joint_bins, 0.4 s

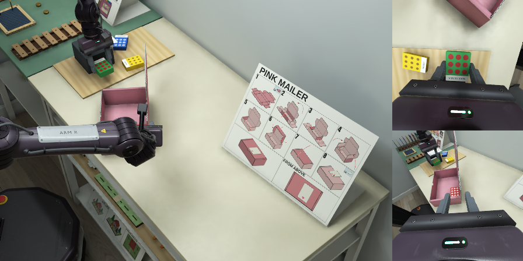R joints 68 47 -86 66 -49 47 30, 572 -153 1009, 2 87 -50, 100 -4 -3, 36. L joints 47 67 -76 103 -57 -15 57, 417 285 875, 10 -16 -98, -86 -51 0, 53. Torso joints 846. Base. Camera 649 -1207 2090, 5 69 -73, 100 -7 0

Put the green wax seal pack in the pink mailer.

128 128 128 129 128 128 128 84 135 108 135 127 113 109 197 89 128 128 128 128
